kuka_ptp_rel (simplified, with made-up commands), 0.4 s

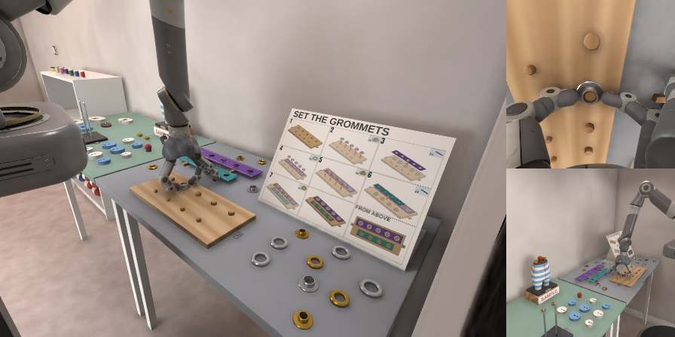R joints -11 47 15 124 -51 18 57, 436 179 19, 0 0 -100, 99 11 0, 33, tips 0 -31 158, 30 114 165, 0 26 160, -30 114 165. Torso joints 864. Camera 108 -553 435, 59 70 -41, 77 -64 1

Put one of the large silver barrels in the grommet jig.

PTP_REL {A1 0.08, A2 -0.15, A3 0.11, A4 0.08, A5 0.04, A6 0.11, A7 -0.08}
GRIP(35.4)
SET_thumb({thumb_x 0.0, thumb_y -4.2, thumb_z 1.0})
SET_middle({middle_x 0.0, middle_y 4.2, middle_z 0.8})
